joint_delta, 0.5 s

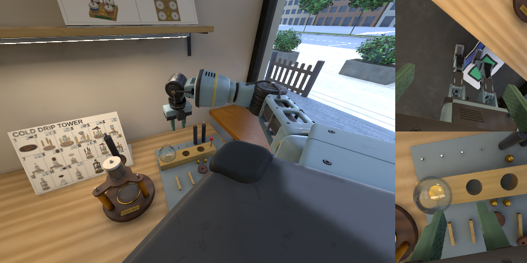R joints 99 63 -84 94 -99 88 -125, 508 -419 246, 15 -7 -99, -41 -91 0, 38. L joints 119 37 -64 114 119 -115 87, 329 159 469, 0 0 -100, 0 -100 0, 110. Torso joints 497. Base. Head -50 38. Camera 96 -66 634, 51 -60 -62, -77 -64 0

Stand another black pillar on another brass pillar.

R452536504344497433361500 E500499
